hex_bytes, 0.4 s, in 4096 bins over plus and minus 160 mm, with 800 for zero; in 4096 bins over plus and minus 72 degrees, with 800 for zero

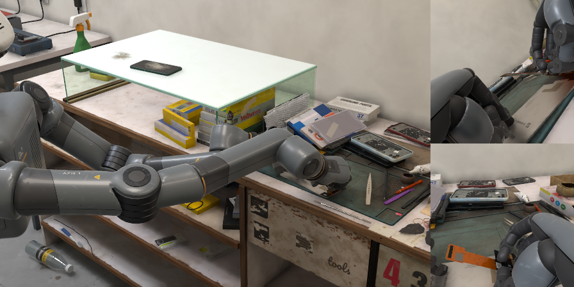R 244 702 1231, -8 81 59, 98 -6 20, 0, tips 17 35 108, 25 57 109, 6 44 75, -13 40 67. L 201 717 1318, 57 82 4, -80 57 -17, 0, tips 23 -44 81, 24 -50 125, 6 -44 75, -13 -40 67. Camera 730, -1 43 90, 100 3 0

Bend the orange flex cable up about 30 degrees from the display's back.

7E67CB7FA800800800D8880775080A80D8898018008008008008008007FF800800800800800FFF800800800800800800800800800800800800
